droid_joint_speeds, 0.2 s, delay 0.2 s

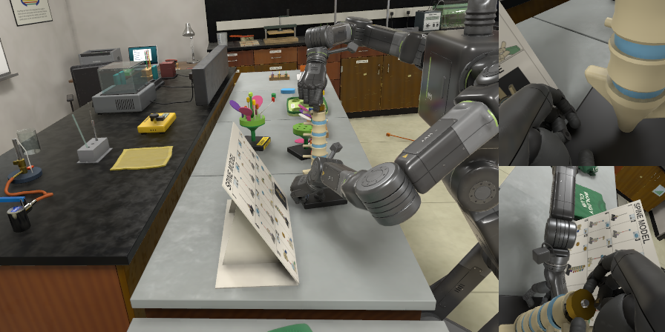R joints 105 56 -95 121 109 -56 -14, 364 -119 288, 0 0 -100, 25 97 0, 17, tips 16 24 106, 17 67 107, 7 44 70, -10 40 62, -21 39 56. L joints 58 28 -93 99 42 -33 66, 387 -71 18, -25 -43 -87, -87 50 0, 15, tips 17 -26 106, 17 -68 108, 6 -43 74, -10 -40 66, -22 -39 59. Torso joints 387. Base. Camera 443 1063 638, 11 -91 -40, -99 -9 -7

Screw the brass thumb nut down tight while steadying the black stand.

[0.34, -0.20, -0.25, 0.44, -1.12, -0.47, 2.47, 0.98, 0.000, 0.000, 0.000, 0.000, 0.000, 0.000, 0.000, 0.000, -0.006, 0.000, 0.005, -0.005, -0.003, -0.001, -0.008, 0.01, 0.01, 0.00, 0.01, 0.00, -0.01, 0.00, 0.83, 0.000, 0.000, 0.000, 0.000, 0.000, 0.000, 0.000, 0.000, 0.000, 0.000, 0.000, 0.000, 0.000, 0.000, 0.000, -0.005, 0.000, 0.000, 0.00]
